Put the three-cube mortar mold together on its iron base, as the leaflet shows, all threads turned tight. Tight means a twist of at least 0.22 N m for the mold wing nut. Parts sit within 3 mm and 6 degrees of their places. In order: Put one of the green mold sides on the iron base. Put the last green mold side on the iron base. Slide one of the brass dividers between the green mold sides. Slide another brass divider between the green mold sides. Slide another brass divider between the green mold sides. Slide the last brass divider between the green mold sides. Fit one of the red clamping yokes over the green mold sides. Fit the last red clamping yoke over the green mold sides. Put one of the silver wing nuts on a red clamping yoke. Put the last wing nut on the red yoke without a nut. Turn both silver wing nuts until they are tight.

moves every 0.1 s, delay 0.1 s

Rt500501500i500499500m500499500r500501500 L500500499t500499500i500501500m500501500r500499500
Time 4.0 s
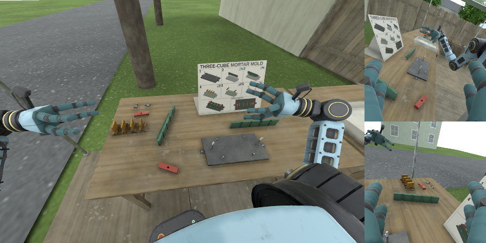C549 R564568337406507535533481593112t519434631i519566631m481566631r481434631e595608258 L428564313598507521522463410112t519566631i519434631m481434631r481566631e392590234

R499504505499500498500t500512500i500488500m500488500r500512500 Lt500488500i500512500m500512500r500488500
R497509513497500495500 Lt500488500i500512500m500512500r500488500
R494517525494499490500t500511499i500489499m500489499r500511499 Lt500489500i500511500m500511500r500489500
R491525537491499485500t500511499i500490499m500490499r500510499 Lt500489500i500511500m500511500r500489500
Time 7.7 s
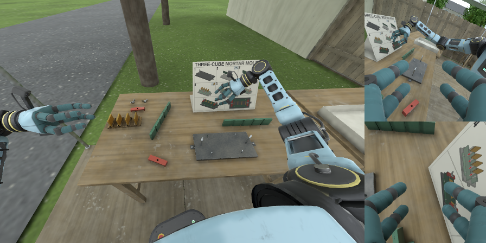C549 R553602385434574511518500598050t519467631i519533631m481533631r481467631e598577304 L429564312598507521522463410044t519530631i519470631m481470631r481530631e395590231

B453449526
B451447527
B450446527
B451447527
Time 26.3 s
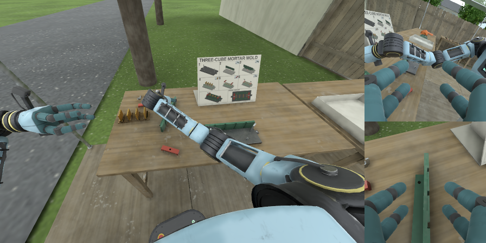C549 R482614388518567572597500476050t518467631i519534631m481533631r481467631e533593304 L429564312598507521522463410044t519530631i519470631m481470631r481530631e392590233

R501514498500501500500t500505500i500495500m500495500
R501521498t500505500i500495500m500495500r500505500
R501526497t500505500i500494500m500495500r500505500
R501529498500501500500t500505500i500494500m500495500r500505500
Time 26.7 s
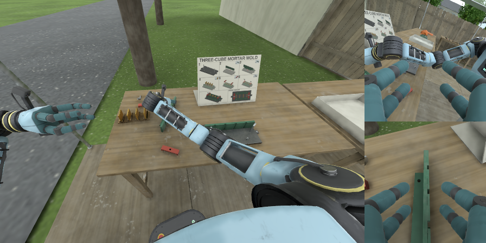C549 R482618387518567572597500475039t518473631i519528631m481528631r481472631e532595303 L429564312598507521522463410044t519530631i519470631m481470631r481530631e392590233

R501529498t500505500i500494500m500495500r500505500
R501528498t500505500i500494500m500495500r500505500
R501524498t500505500i500494500m500495500r500505500
R501518499t500505500i500494500m500495500r500505500
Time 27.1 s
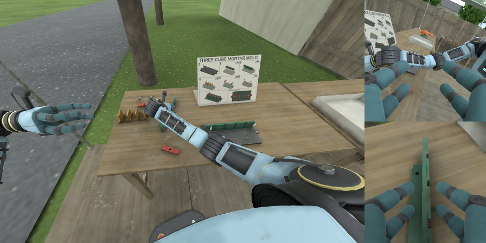C549 R482627387519567572597500475025t518479631i519521631m481522631r481478631e532596301 L429564312598507521522463410044t519530631i519470631m481470631r481530631e392590233

Rt500505500i500494500m500495500r500505500
Rt500505500i500494500m500495500r500505500
Rt500505500i500494500m500495500r500505500
Rt500505500i500494500m500495500r500505500
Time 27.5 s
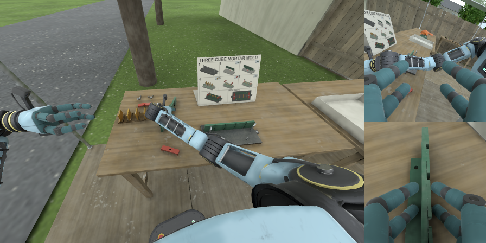C549 R482630387519567572597500475013t518486631i519514632m481516631r481484631e532597301 L429564312598507521522463410044t519530631i519470631m481470631r481530631e392590233

Rt500505500i500499499m500495500r500505500
Rt500501500m500497500r500505500
Rt500500499m500500499r500505500
Rt500506497i500489496m500491496r500506497
Rt500515494i500477490m500478490r500518491
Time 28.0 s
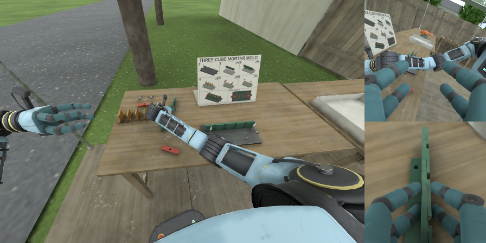C549 R482630387519567572597500475009t518488631i519513631m481514631r481489631e532597301 L429564312598507521522463410044t519530631i519470631m481470631r481530631e392590233

Rt500521490i500468482m500468482r500528483
Rt500522488i500467480m500467480r500530481
R501498499
R502490496500497500500m500469481
R503482492500492500500
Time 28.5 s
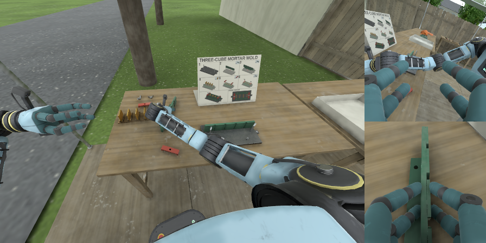C549 R482630387519567572597499475006t518490631i519511631m481511631r481489631e532597301 L429564312598507521522463410044t519530631i519470631m481470631r481530631e392590233

R504475485501483501500e533514499
R505471478501474501500
R507471470501467501500
R508474467501463500500
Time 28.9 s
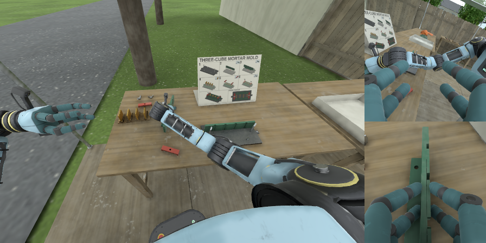C549 R483624381502568574600500497006t518490631i519511631m481511631r481490631e544602299 L429564312598507521522463410044t519530631i519470631m481470631r481530631e392590232

R508477466501461500500
R507479467501460500500e559504495
R507480467501460500500e558498497
R507481468501460501500e556492499
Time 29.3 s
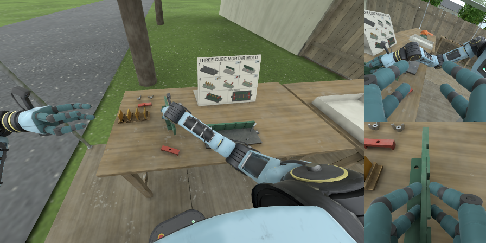C549 R484619372473568568593500537006t518490631i519511631m481511631r481490631e562605297 L429564312598507521522463410044t519530631i519470631m481470631r481530631e392590232

R507482468501460501500e552487500
R507482468501461501500e549483501
R507481469501461501500e544480503
R507481469500461501500e539478504
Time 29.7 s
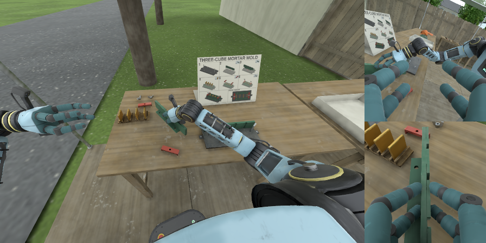C549 R485615362447568552570500572006t518490631i519511631m481511631r481489631e577601297 L429564312598507521522463410044t519530631i519470631m481470631r481530631e392590233

R507481470500460501500e533477505
R507481470500460501500e526478506
R507480470500460501500i500468481r500530480e519480507
R506480470500461501500e512483508
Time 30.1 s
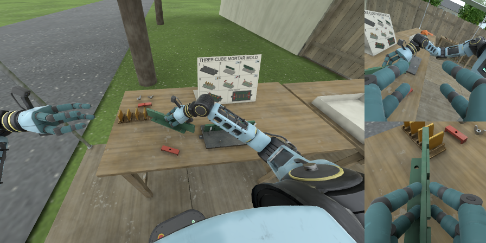C549 R487611353431568525535500594006t518490631i519511631m481511631r481490631e586595298 L429564312598507521522463410044t519530631i519470631m481470631r481530631e392590233

R506480471500461502500e504486509
R505480471500461502500e498489511
R505481472500462502500e493492512
R504481474500464502500e489493513
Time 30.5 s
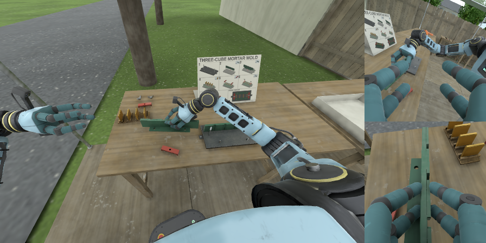C549 R488607343427568496495500600006t518490631i519511631m481511631r481490631e587591301 L429564312598507521522463410044t519530631i519470631m481470631r481530631e392590233

R504484478500470502500e488495512
R503486482500476501500e489496510
R502490488500485501500e492497507
Re495498504
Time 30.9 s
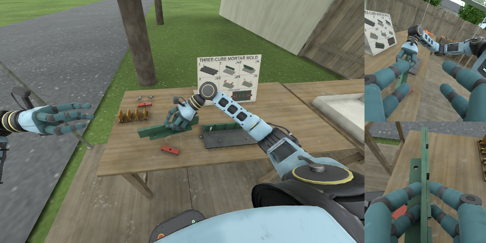C549 R489604337430567475467500594006t518490631i519511631m481511631r481490631e584590304 L429564312598507521522463410044t519530631i519470631m481470631r481530631e392590233

hold
hold
hold
hold
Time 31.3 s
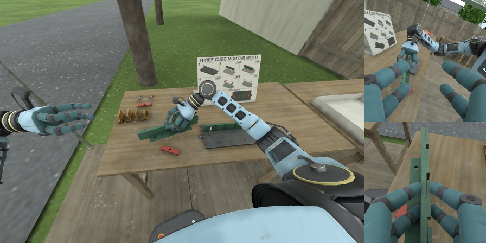C549 R489604336431567473464500593006t518490631i519511631m481511631r481490631e583590304 L429564312598507521522463410044t519530631i519470631m481470631r481530631e392590233

hold
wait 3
B499497498
B498487490
B495473479
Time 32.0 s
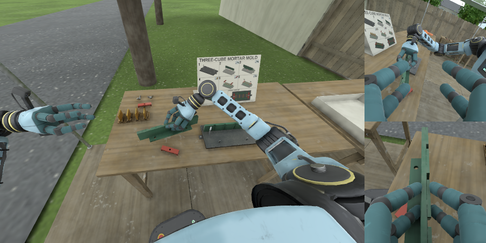C549 R489604336431567474464500593006t518490631i519511631m481511631r481490631e585590305 L429564312598506521522463410044t519530631i519470631m481470631r481530631e394590233

B492459468
B490448461
B488441456
R502496498 B488439453
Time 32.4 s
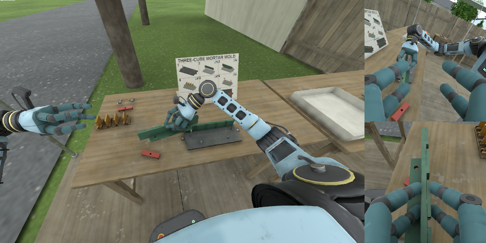C549 R489604336431567473464500593006t518490631i519511631m481511631r481490631e583590304 L429564312598507521522463410044t519530631i519470631m481470631r481530631e392590232

B488440454
B489446458
B490454465
B493466474
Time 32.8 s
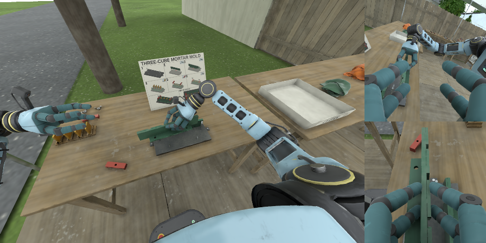C549 R489604336430567473464500593006t518490631i519511631m481511631r481490631e582590304 L428564312598507521522463410044t519530631i519470631m481470631r481530631e391590232

B497480485
hold
hold
hold
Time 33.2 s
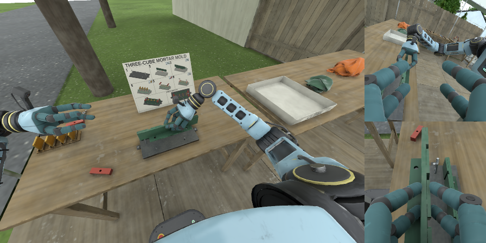C549 R489604336431567473464500593006t518490631i519511631m481511631r481490631e583590304 L428564312598507521522463410044t519530631i519470631m481470631r481530631e392590232

hold
hold
hold
Rt501521489r500531479
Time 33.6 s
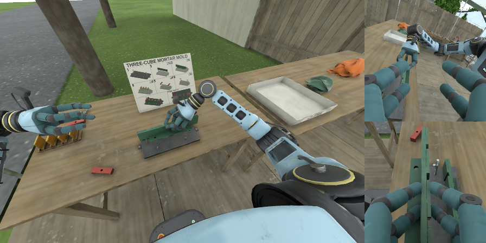C549 R489604336431567473464500593006t518490631i519511631m481511631r481490631e583590304 L429564312598507521522463410044t519530631i519470631m481470631r481530631e392590232

hold
hold
hold
R501506499
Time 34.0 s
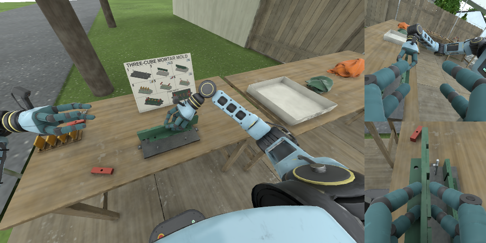C549 R489604336431567473464500593006t519490631i519511631m481511631r481490631e583590304 L429564312598507521522463410044t519530631i519470631m481470631r481530631e392590232

R501517499
R500530499
R500538499
R500538499
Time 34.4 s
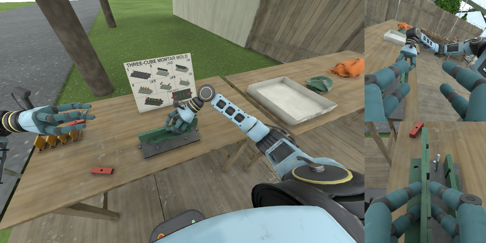C549 R488612336430567473464500593006t519490631i519511631m481511631r481490631e583593302 L429564312598507521522463410044t519530631i519470631m481470631r481530631e392590232

R500534499
R501526498
R501518498
R501514498
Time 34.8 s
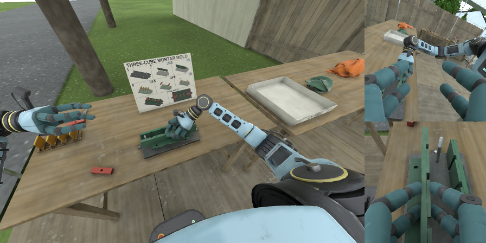C549 R488622336431567473464500593006t519490631i519511631m481511631r481490631e583595300 L429564312598507521522463410044t519530631i519470631m481470631r481530631e392590232

R501511499
R501511499
R501513498
hold
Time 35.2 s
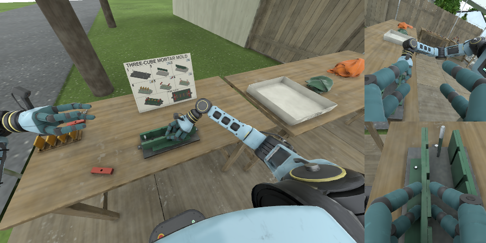C549 R488626336431567473464500593006t519490631i519511631m481511631r481490630e582597299 L429564312598507521522463410044t519530631i519470631m481470631r481530631e392590232

R501503498
hold
R500501498500500500500
hold
hold
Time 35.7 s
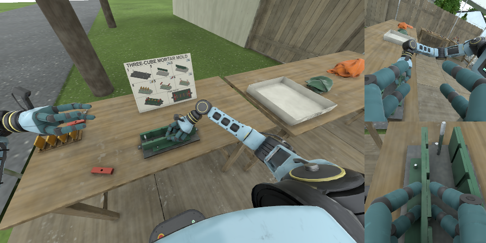C549 R488627337430567474465500593006t519490631i519511631m481511631r481490630e582597299 L429564312598507521522463410044t519530631i519470631m481470631r481530631e392590233

R501497499
hold
hold
hold
hold
R501497499
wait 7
R500500499t500512495i500481491m500481491r500519490 Lt500489500i500511500m500511500r500489500
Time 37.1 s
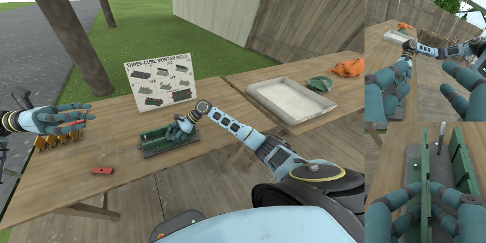C549 R488627337430567474464500593006t519490631i519511631m481511631r481490630e582597299 L429564312598507521522463410044t519530631i519470631m481470631r481530631e392590233

Rt500501499i500498499m500498499r500502499 Lt500488500i500512500m500512500r500488500
Rt500498500i500502500m500502500r500498500 Lt500498499i500503499m500503499r500497499
Rt500496500i500504500m500504500r500496500 Lt500491497i500514496m500514496r500486496
Rt500491500i500509500m500509500r500491500 Lt500497499i500504499m500504499r500496499
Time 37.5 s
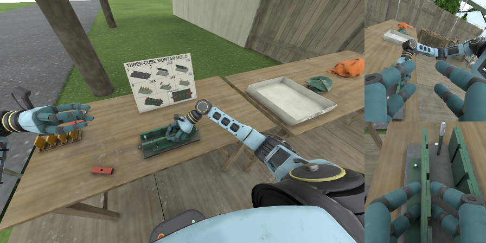C549 R488627337430567474464500593011t519487631i519514632m481514631r481487631e582597299 L429564312598507521522463410024t519521630i519480630m481480630r481520630e392590233

Rt500489500i500510500m500510500r500489500 Lt500490498i500514496m500514496r500486496
Rt500493500i500507500m500507500r500492500 Lt500486495i500521491m500521491r500479491
R501500499 Lt500501501i500500501m500500501r500500501
Lt500507503i500490504m500490504r500510504
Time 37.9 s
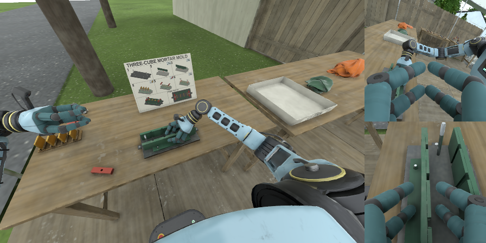C549 R488627337430567474464500593030t519477631i519523632m481523631r481477631e582597299 L429564312598507521522463410000t519510627i519495626m481493627r481507627e392590233

Li500487505
R501496499
R500489498 Lm500497501r500503501
R503477499500502500500
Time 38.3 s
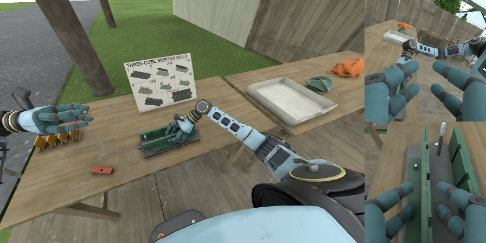C549 R488626337430567474464500593030t519477631i519523632m481523631r481477631e582597299 L429564312598507521522463410018t519517631i519483631m481483631r481517631e392590233

R509465502500506500500
R522460507500514500500
R537463512500524501500
R551470516500532501500
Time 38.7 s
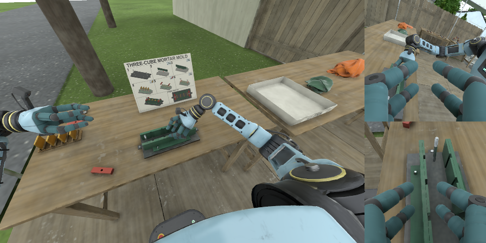C549 R493615339428567482476500597030t519477631i519523632m481523631r481477631e589593298 L429564312598507521522463410019t519517631i519483631m481483631r481517631e392590233

R558476518500537501500
R561479519500539501500
R562481519500540501500
R560481519500540501500e549447461
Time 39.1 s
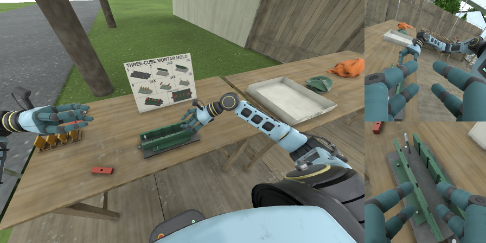C549 R512608346426566513517500599030t519477631i519523632m481523631r481477631e608582287 L428564312598507521522463410019t519517631i519483631m481483631r481517631e392590233

R558481518501539501500e534468459
R556480518501539501500e519496457
R559481519501540501500e508516457
R561482521501540501500
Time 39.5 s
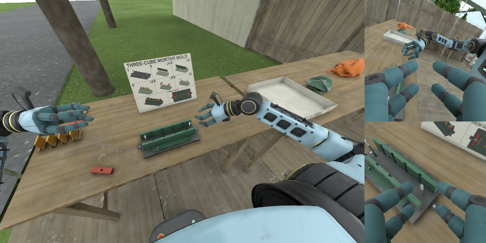C549 R529602352436565541555500584030t519477631i519523632m481523631r481477631e617576275 L428564313598507521522463410019t519517631i519483631m481483631r481517631e392590233

R560484520501539500500
R554486518501535500500
R543489515500529500500
R531492510500521500500
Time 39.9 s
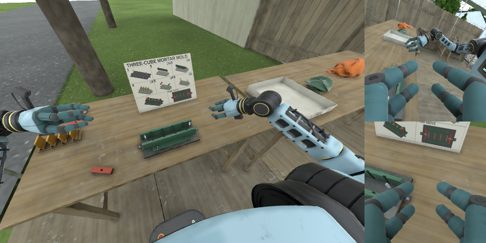C549 R546597359455564562581500558030t519477631i519523632m481523631r481477631e616582266 L428564313598507521522463410019t519517631i519483631m481483631r481517631e392590233

R519496506500513500500
hold
hold
hold
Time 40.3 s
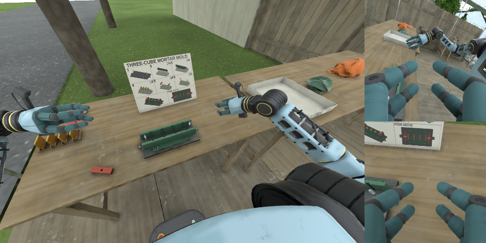C549 R551596360462564567587500549030t519477631i519523632m481523631r481477631e616583265 L428564313598507521522463410019t519517631i519483631m481483631r481517631e392590233

hold
R500500499
hold
L499497502497499498500
L496493507493496493500
L492487514486492487500e498497500
L486480521479489480500e497496499
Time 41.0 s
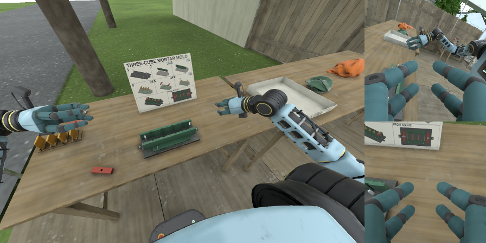C549 R551596360463564567587500549030t519477631i519523632m481523631r481477631e616583265 L428563314597504522522459412019t519517631i519483631m481483631r481517631e392590234

L477474529472486472500e495494499
L467468537465484463500e495493500
L455463544458483453500e495492500
L440459549453484443500e495491500
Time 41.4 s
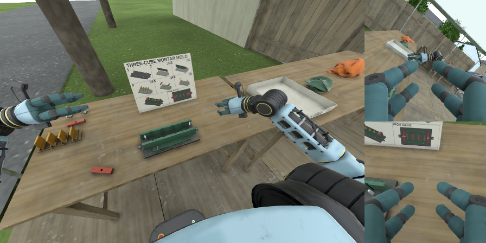C549 R551596360463564567587500549030t519477631i519523632m481523631r481477631e616583265 L421554323592485537517429431019t519517631i519483631m481483631r481517631e390588234

L424458551451485432500e494490500
L407459550450488420500e493489501
L391464547452492409500e493488501
L377473541457496399500e494487502
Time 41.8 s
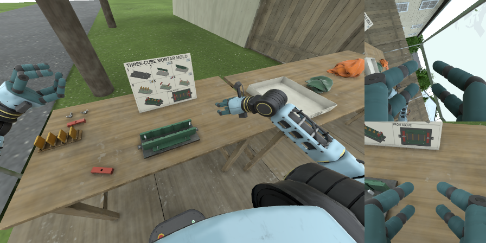C549 R551596360463564567587500549030t519477631i519523632m481523631r481477631e616583265 L398540340562457565463410475019t519517631i519483631m481483631r481517631e389584235

L368487533464500390500e494486503
L364505524472502382500
L366524513481502377500
L374543503490501374500
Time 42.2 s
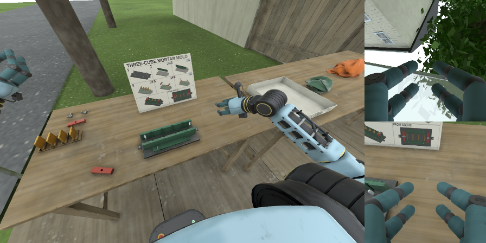C549 R551596360463564567587500549030t519477631i519523632m481523631r481477631e616583265 L357536351503449586400493499019t519518631i519483631m481483631r481517631e387579236

L389560493498497374500
L408573486504493376500e496486505
L431579480509488381500e496486504
L453578476511483388500e496485505
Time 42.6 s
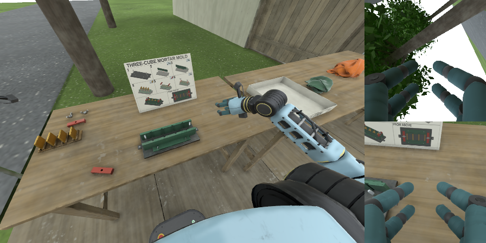C549 R551596360463564567587500549030t519477631i519523632m481523631r481477631e616583265 L322554350453486587467594498019t519518631i519483631m481483631r481517631e385574237

L473572474511478396500e497484506
L491563474509475405500e498484508
L506551477506474416500e498481509
L517539479503475427500e499483509
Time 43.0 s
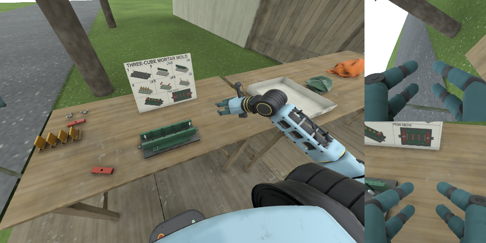C549 R551596360463564567587500549030t519477631i519523632m481523631r481477631e616583265 L312577343447536577568572513019t519518631i519483631m481483631r481517631e384570239

L523527482500478438500e500482509
L524518485499481450500
L522511488498485462500
L517507491498490474500
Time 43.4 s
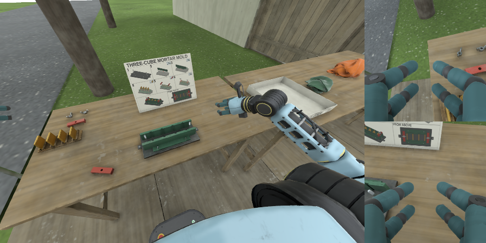C549 R551596360463564567587500549030t519477631i519523632m481523631r481477631e616583265 L319586337464565567593516534019t519518631i519483631m481483631r481517631e384565241

L511503494498494485500
L505501496
L502500498500499497500
hold
